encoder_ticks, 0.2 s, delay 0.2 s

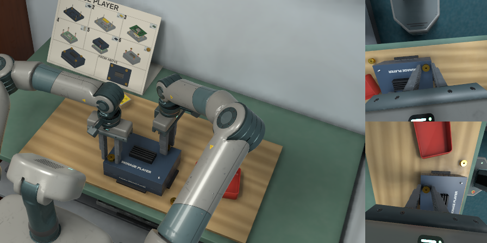R joints 125 13 -128 92 -53 64 154, 618 -55 892, 0 0 -100, -100 8 0, 35. L joints 101 29 -88 117 -78 92 -88, 499 85 891, 0 0 -100, -7 100 0, 34. Torso joints 541. Base. Camera -455 -482 2214, 65 23 -72, 40 -91 7
3469,2194,586,3099,1441,2776,3798,35,3198,2380,1048,3380,1160,3097,1051,34,541,0,0,2048

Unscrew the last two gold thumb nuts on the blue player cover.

3469,2193,586,3099,1441,2776,3799,34,3198,2377,1048,3379,1160,3102,1021,34,541,0,0,2048
